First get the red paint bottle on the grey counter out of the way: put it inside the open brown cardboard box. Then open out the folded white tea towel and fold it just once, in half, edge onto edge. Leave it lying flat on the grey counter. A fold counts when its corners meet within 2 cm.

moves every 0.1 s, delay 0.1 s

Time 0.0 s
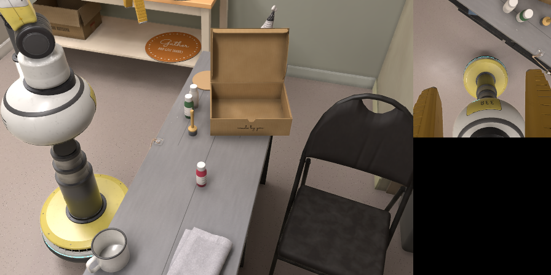C544 R435667582500600500548500412111e336576540

hold
R500502500
R500508500e500508500
R500516500e500517500
R500523500e500523500
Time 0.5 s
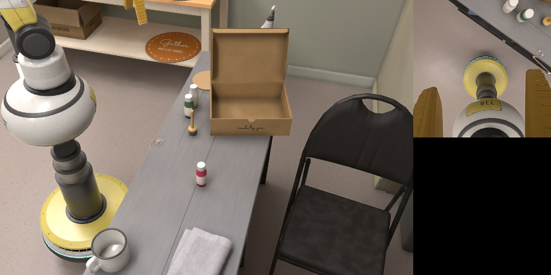C544 R435669582500600500548500412111e336577540

R500527500e501522500
R500527500e502521501
R500523500e500521500
R500520500e499521500
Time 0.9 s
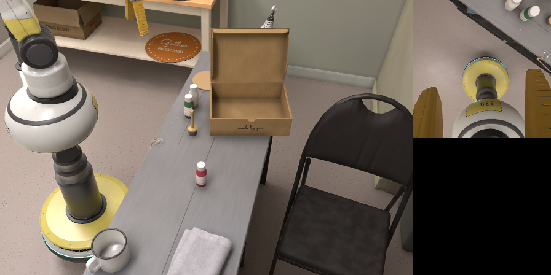C544 R435680582500600500548500412111e336586540

R500520500e500521500
R500521500e500521500
R500520500e499521500
R500521500e499522500
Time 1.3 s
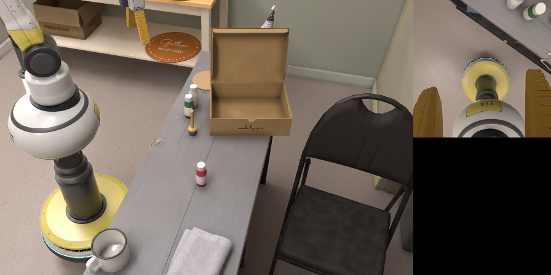C544 R435688582500600500548500412111e336595540

R500517500e498523499
R500510500e497517499
hold
hold
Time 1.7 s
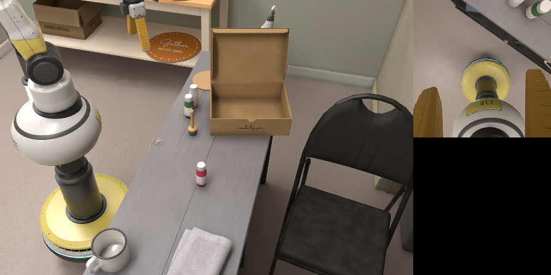C544 R435694582500600500548500412111e336603540

hold
hold
hold
R504503492500499500500
R509506481500498500495
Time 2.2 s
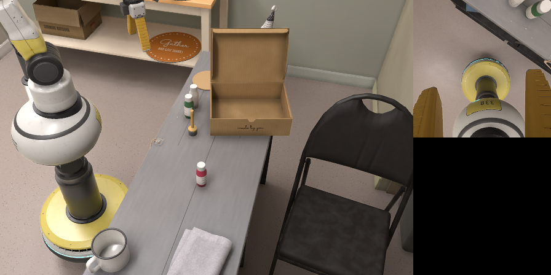C544 R435694582500600500548500412111e336603540

R515510468500497500500
R518512461500496500492
R521514455499496500500
R523515452498496499500
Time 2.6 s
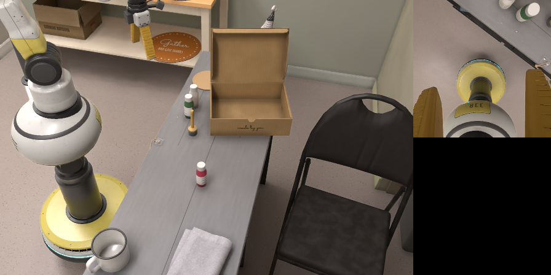C544 R440698570499600501552501414111e338603544

R523515451498496499496
R523515451499495500493
R523515452499495500500
R524515451498495499496
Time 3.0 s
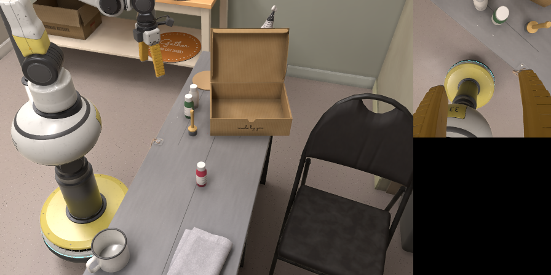C544 R450704551499600502557502418096e347601548

R524515451498496499500
R524515451498496500496
R524515451498495500500
R523515451498495500496
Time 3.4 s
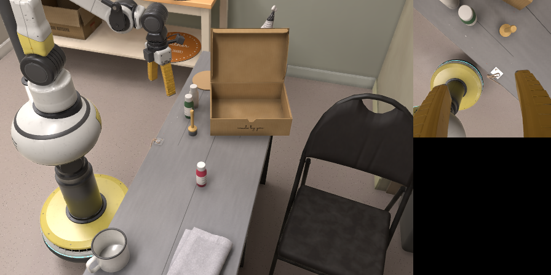C544 R460710531500600501562501421089e362601547

R523515451499495499500
R524515451499496499497
R524515451499496500500
R523515451499495500496
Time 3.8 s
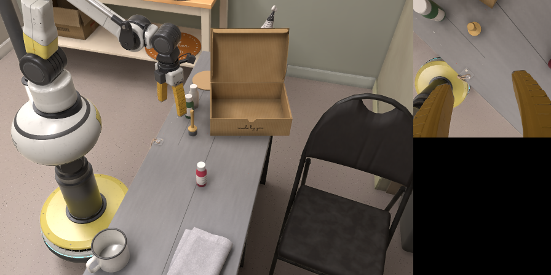C544 R470716511500600501567501426082e377604541

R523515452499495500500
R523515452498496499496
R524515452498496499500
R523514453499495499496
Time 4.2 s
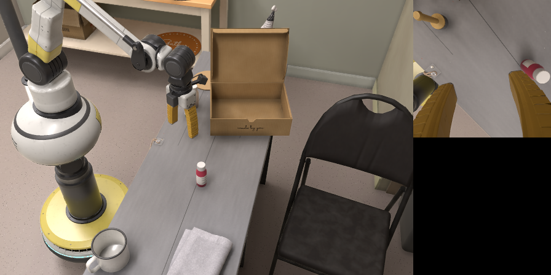C544 R479722491499600501572501430075e391610532

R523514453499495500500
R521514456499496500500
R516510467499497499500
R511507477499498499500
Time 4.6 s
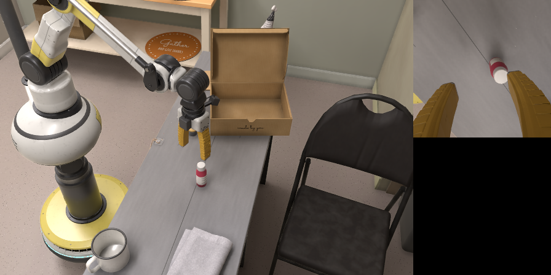C544 R489728473499600501576501435071e403619521

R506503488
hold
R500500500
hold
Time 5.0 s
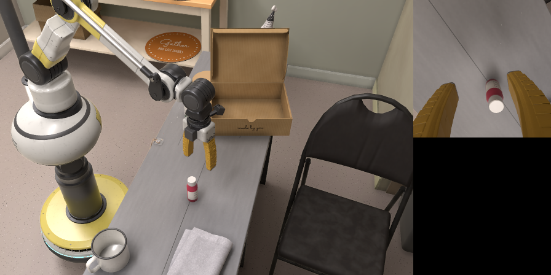C544 R492730466500600500577500436071e406622518

hold
R496500491500499500500
R491500480
R485500467500498500500
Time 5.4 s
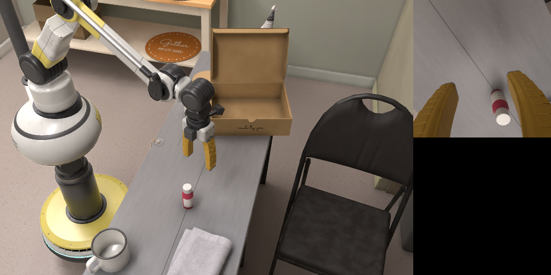C544 R491730465500600500577500437071e406622517

R482500461500498500500
R484500465500498500500
R488500474
R494500487
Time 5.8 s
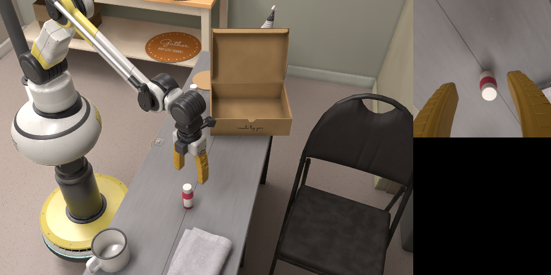C544 R485730451500600500579500439071e404624511

hold
hold
hold
R500500500
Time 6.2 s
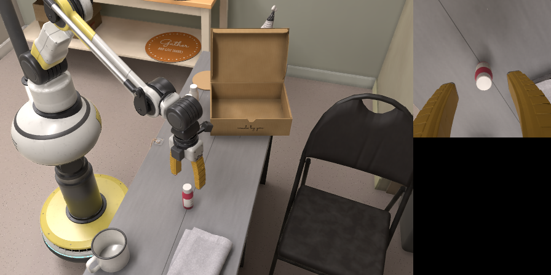C544 R484730447500600500579500439071e404624510

R500502500500500500496
R500509499
R500518499500500500491
R500528498
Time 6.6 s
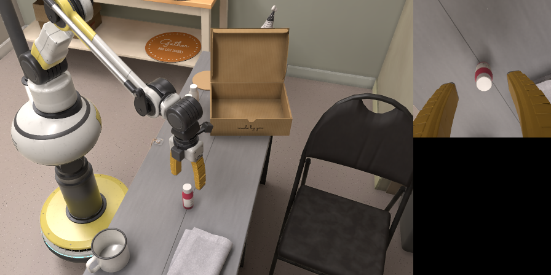C544 R484731447500600500579500439071e404625510

R499534498500500500486
R499537498
R499536498500500500497
R499529498
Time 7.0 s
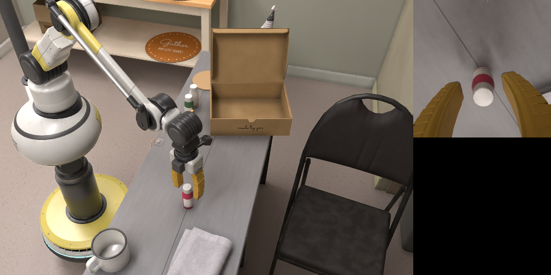C544 R483745447500600500579500439058e408630506

R499522498
R500511499
R500504500
hold
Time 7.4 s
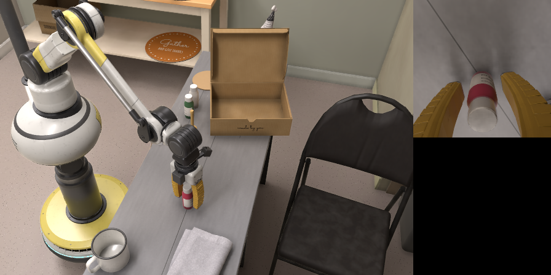C544 R483754446500600500579500439055e411635503

R500500500500500500472
hold
R500500500
hold
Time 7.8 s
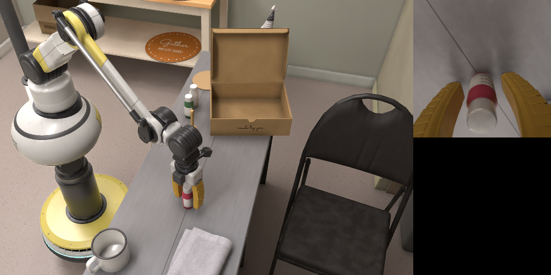C544 R483754446500600500579500439055e411635503

hold
hold
hold
R500500500
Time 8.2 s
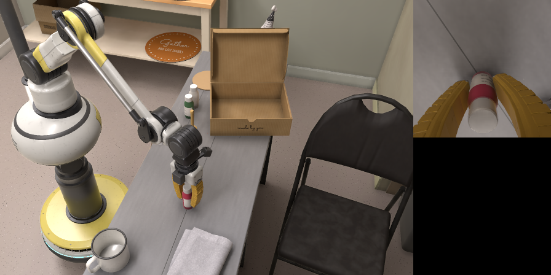C544 R483754446500600500579500439032e411634503

hold
R500500500500500500495
hold
hold
hold
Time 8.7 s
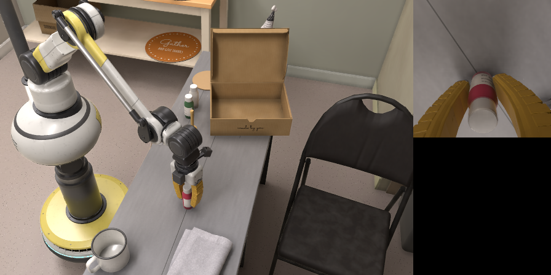C544 R483754446500600500579500439032e411634503

hold
hold
hold
R500490500
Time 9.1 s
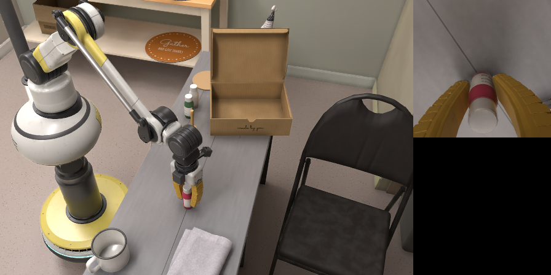C544 R483754446500600500579500439031e411634503

R500478500
R500463500500499500500
R500453501
R502448506
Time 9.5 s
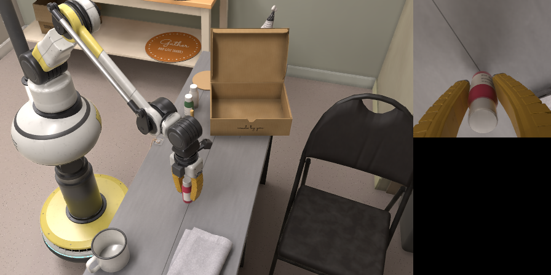C544 R483743446500600500580500440031e409631506

R506449514
R513463529500499500500
R519479542
R523491550500499500500
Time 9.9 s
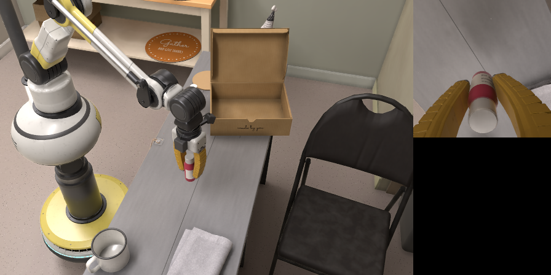C544 R486725454500600500580500440031e404623513

R523497551500499500500
R522500551
R523501552501499500500
R523500551
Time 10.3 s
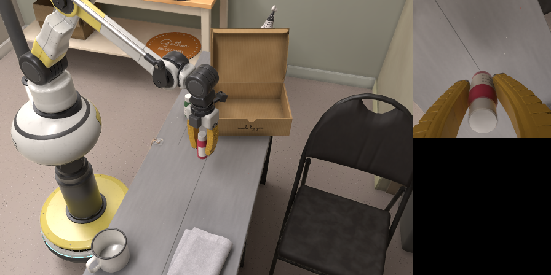C544 R496724476500600499581500441031e405620522

R523500551
R522500551501499499500
R523500552
R523500552
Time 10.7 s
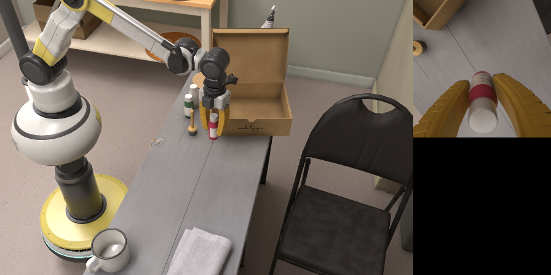C544 R505724497500600500582500442031e408620529

R523500551500499500500
R523500551
R523500551501499500500
R523500551
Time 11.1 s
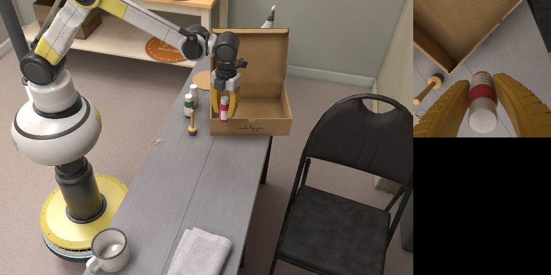C544 R514724519500600499582500443031e413621537

R522502549501499499500
R521512547
R518525540
R512540525501499500500
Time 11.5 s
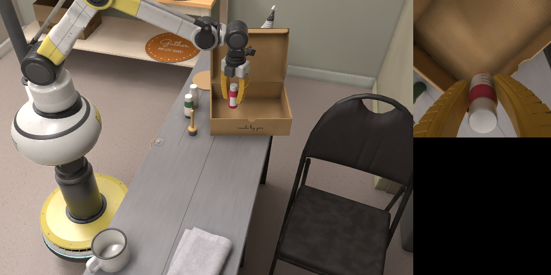C544 R523728539500600499583500444031e419626544

R505549512
R501548503
R500540500
R500529499
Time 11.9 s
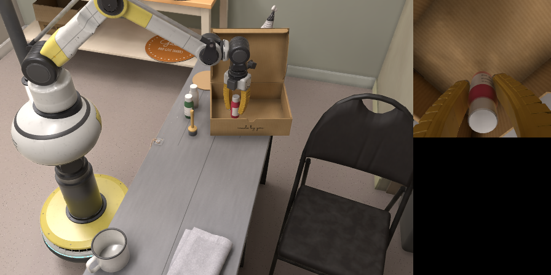C544 R525746544500600500583500445031e427634547

R500519499
R499509500
hold
R500500500
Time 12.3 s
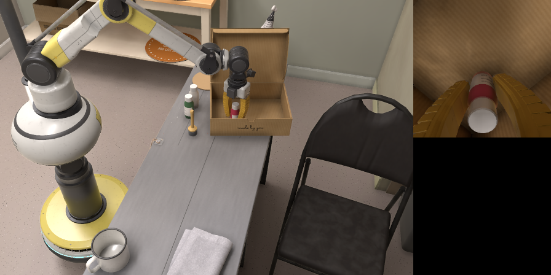C544 R525754544500600500583500445031e430638546

hold
R500500500500500500528
hold
hold
hold
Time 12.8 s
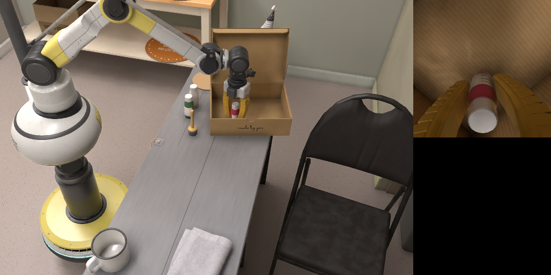C544 R525754544500600500583500445031e430638546

hold
hold
R500498500
R500490500
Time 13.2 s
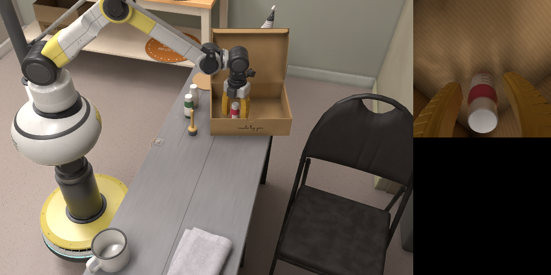C544 R525753544500600500583500445058e430638546

R500478500500499499500
R500464500
R499453498499499499500
R496452489499499499500
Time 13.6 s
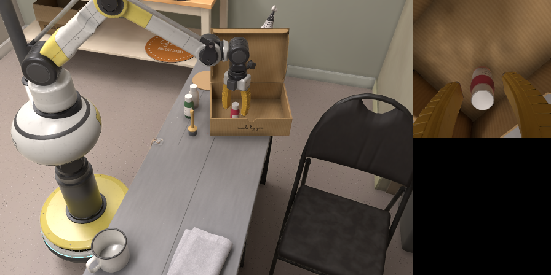C544 R525742544501600500584499446058e426634547

R493457477499498499500
R488475462499498498500
R485491451
R482500445499499498500
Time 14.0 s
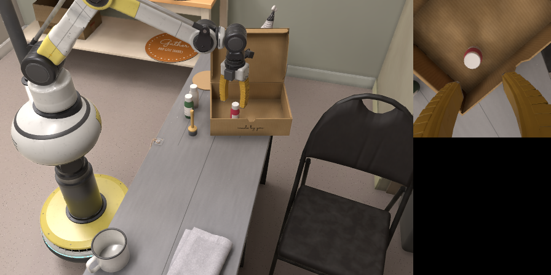C544 R521728533503600499585497448058e418625544

R482502444499498499500
R482503447499498499500
R483503447499499499497
R482503445499499499500
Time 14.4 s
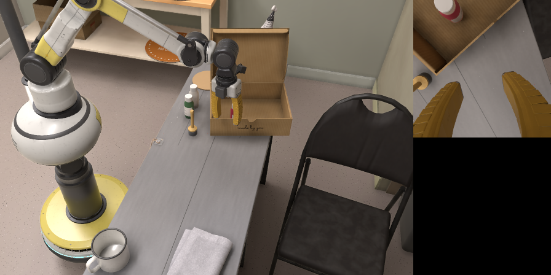C544 R514729510505600498586495450058e414623536

R482502447499499499500
R482503446498498499500
R482503446498498499500
R482503446498499499500
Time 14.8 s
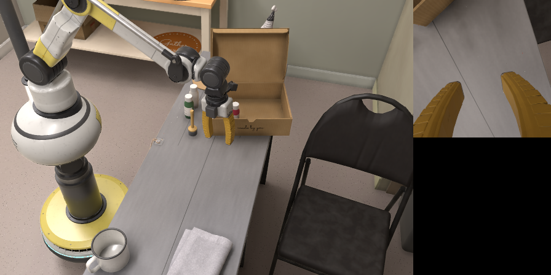C544 R507730488507600498587493452056e410622527

R482502446499499499500
R483502447499499499500
R483502447498499499500
R483503447498498499500
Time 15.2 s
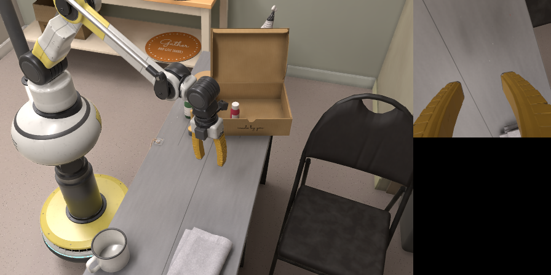C544 R500731465509600497588491453056e408623519

R482503447498498499497
R482503447499499499500
R482502446499499498500
R483502446498499498500
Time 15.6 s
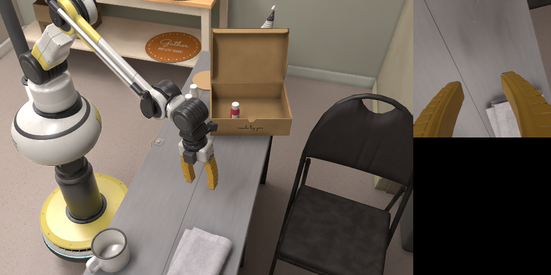C544 R493732443510599496589489455056e407627509

R482504446498499499500
R483508448498499499500
R484512450498498499500
R485518455498498498500
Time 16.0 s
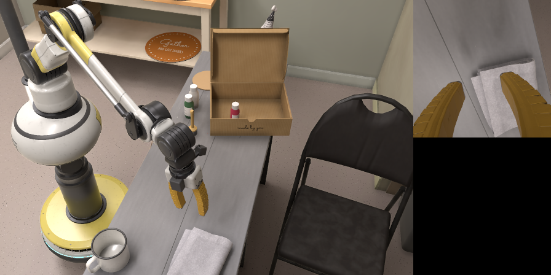C544 R486735420513599495589486457053e406633499

R487523460
R488528464499499498500
R490530470498499499500
R492526478498499499500
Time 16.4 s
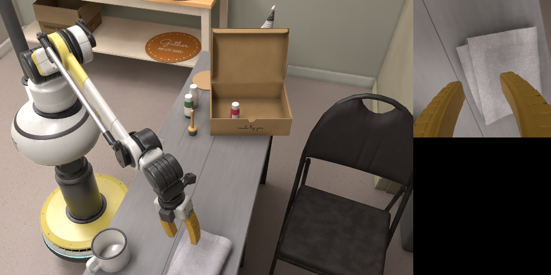C544 R481744404515599494590484459053e405643489

R495521485
R498511492
R499504497
hold
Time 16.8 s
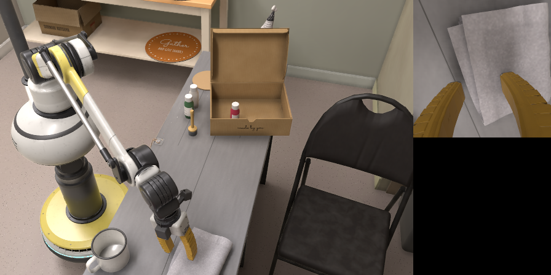C544 R479752398516599493590483460053e406650484

hold
R500505503
R499509505
R499512506
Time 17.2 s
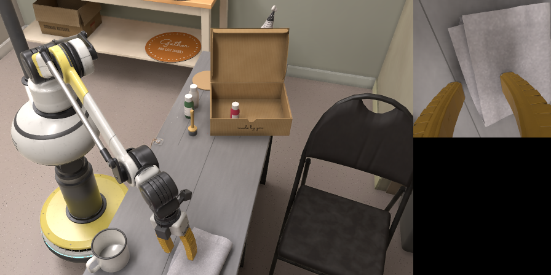C544 R479753399516598493590483460053e406650484

R498511506
R499506504
hold
hold
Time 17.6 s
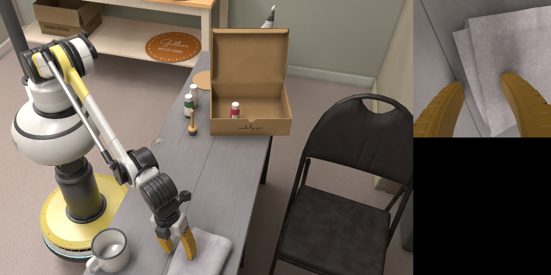C544 R479756401516598493590483460053e406650484

hold
R500501500
R500502500
R500504500
R500505500
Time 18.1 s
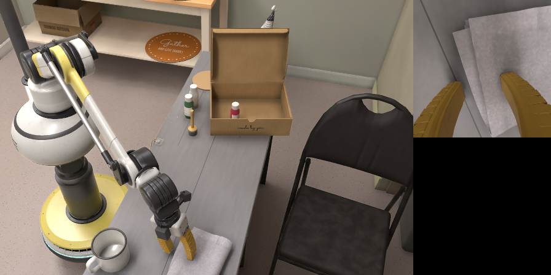C544 R479757401516598493590483460053e406650484

R500505500
R500505500
R500505500500499500500
R500500500500500500500
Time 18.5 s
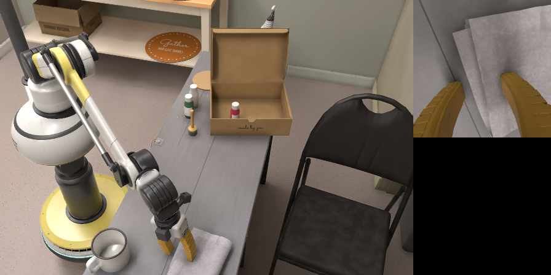C544 R479759401516598493590482460054e407651484

hold
hold
hold
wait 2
R500499499500499500488
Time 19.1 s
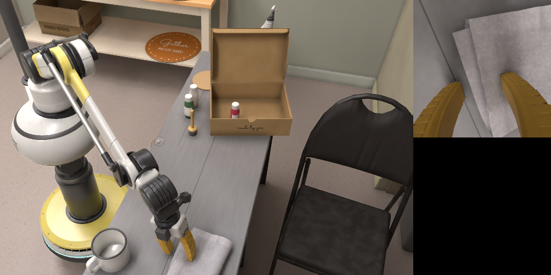C544 R479758401516598493590482460053e407650484

R501498499501499501478
R502498499
R505499498500500500470
R505499497
